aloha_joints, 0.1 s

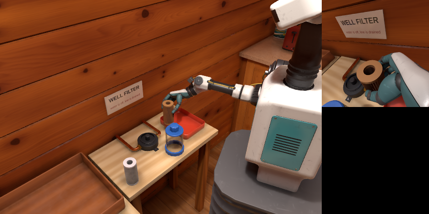R joints 5 46 87 84 -46 14, 505 -379 165, 19 73 -66, 97 -26 0, 50, tips 15 15 124, 21 81 125, 4 81 125, -13 76 121, -28 77 109. Torso joints 445. Base. Camera 59 612 956, 36 -73 -58, -91 -42 -4
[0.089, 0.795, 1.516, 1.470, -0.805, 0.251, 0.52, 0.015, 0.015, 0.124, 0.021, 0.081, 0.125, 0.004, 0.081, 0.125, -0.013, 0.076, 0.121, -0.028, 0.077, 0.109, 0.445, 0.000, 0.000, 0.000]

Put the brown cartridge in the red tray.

[-0.053, 0.956, 1.522, 1.631, -0.639, 0.252, 0.36, 0.016, 0.042, 0.118, 0.021, 0.065, 0.123, 0.004, 0.070, 0.123, -0.013, 0.073, 0.121, -0.028, 0.077, 0.109, 0.445, 0.000, 0.000, 0.000]
